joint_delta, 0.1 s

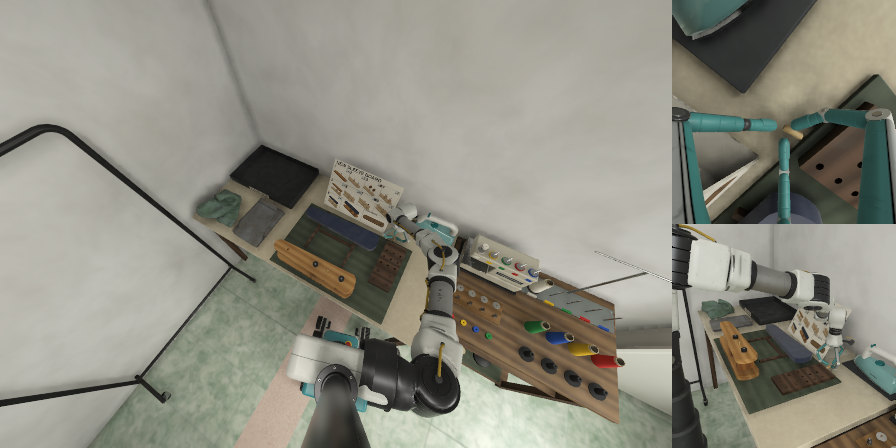R joints 75 17 -113 51 96 -59 -140, 690 -186 788, -1 0 -100, -100 8 1, 22, tips 0 -17 167, 15 8 167, -15 9 167. Torso joints 484. Base. Camera 44 8 1992, 48 12 -87, 23 -97 0

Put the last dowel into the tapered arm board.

R489493503483499504490499t500500500i500500500m500500500 B500500500
